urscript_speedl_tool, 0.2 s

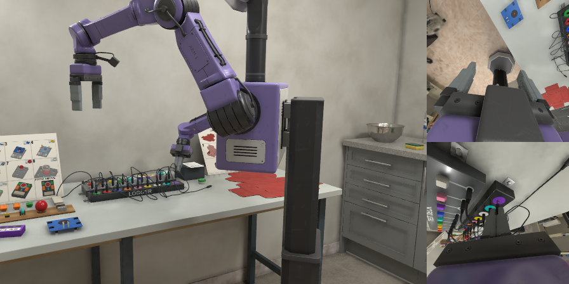R -170 416 1744, -18 84 -52, 96 4 -26, 5. L -381 75 1135, 0 100 0, 26 0 97, 94. Base. Camera 503, 0 16 99, 100 -1 0

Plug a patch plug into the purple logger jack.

speedl(in_tool([-0.022, 0.004, 0.024, 0.00, 0.00, 0.00]), a=5) # right
rq_move(255) # right
speedl(in_tool([0.000, 0.000, 0.000, 0.00, 0.00, 0.00]), a=5) # left
rq_move(0) # left
set_base([0.000, 0.000, 0.00])
